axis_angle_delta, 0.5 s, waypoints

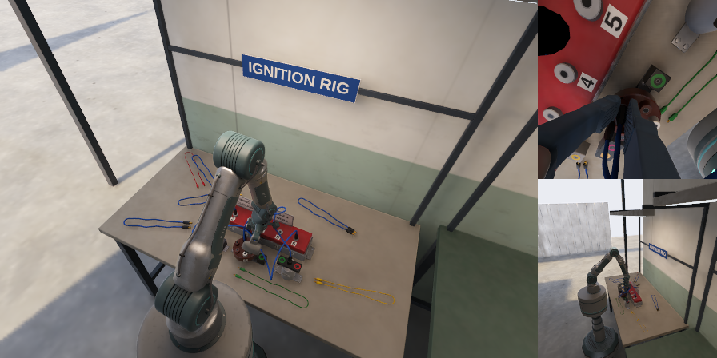R 415 -131 84, 0 18 -98, -99 11 2, 12. Base. Camera -274 -226 1179, 70 4 -71, 7 -100 2

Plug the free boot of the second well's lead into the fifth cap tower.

position: 0.0 0.0 0.0; rotation: -0.95 0.31 0.02 0.8; gripper: 2.7
base: 0.0 0.0 0.0
